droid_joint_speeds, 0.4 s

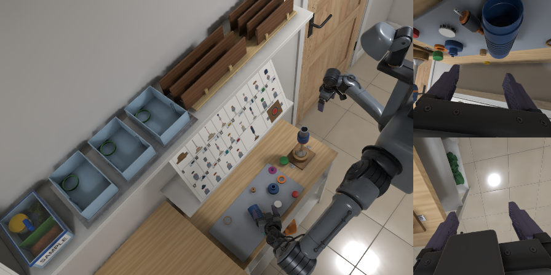R joints 6 -6 15 98 -33 -104 18, 451 -268 123, 0 0 -100, 0 -100 0, 94. L joints 29 84 -104 103 32 11 56, 337 409 121, 69 -44 -57, 58 81 6, 79. Torso joints 576. Base. Camera -17 803 1694, 45 -28 -85, -72 -67 -16

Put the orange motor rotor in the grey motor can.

[0.00, 0.00, 0.00, 0.00, 0.00, 0.00, 0.00, 0.00, 0.02, 0.05, 0.06, -0.09, -0.29, -0.04, 0.68, 0.16, 0.000, 0.000, 0.000, 0.000]
